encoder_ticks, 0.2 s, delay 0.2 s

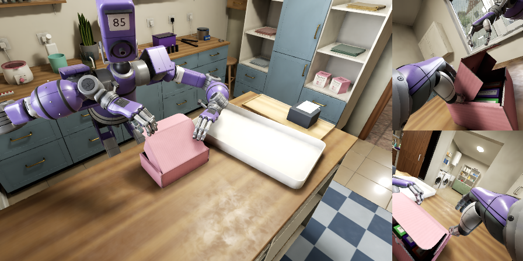R joints 135 63 -76 132 64 -57 59, 510 -94 216, 34 30 -89, 83 34 44, 50, tips 15 14 124, 21 79 126, 4 79 125, -12 80 121. L joints 76 63 -42 113 119 -27 -35, 536 107 106, 26 -66 -70, -49 54 -69, 39, tips 15 -20 125, 21 -74 126, 4 -74 125, -12 -74 122. Torso joints 301. Base. Camera 1107 -360 685, -63 50 -60, 61 79 3
3580,2762,1182,3549,2773,1397,2725,50,15,14,124,21,79,126,4,79,125,-12,80,121,2917,2762,1574,3335,3404,1735,1646,39,15,-20,125,21,-74,126,4,-74,125,-12,-74,122,301,0,0,2048

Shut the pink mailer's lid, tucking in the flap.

3688,2472,1131,3548,2722,1041,3037,49,15,15,124,21,79,126,4,79,125,-12,80,121,2917,2762,1573,3336,3403,1735,1646,36,16,-20,124,21,-69,125,4,-73,125,-12,-74,122,300,0,0,2048
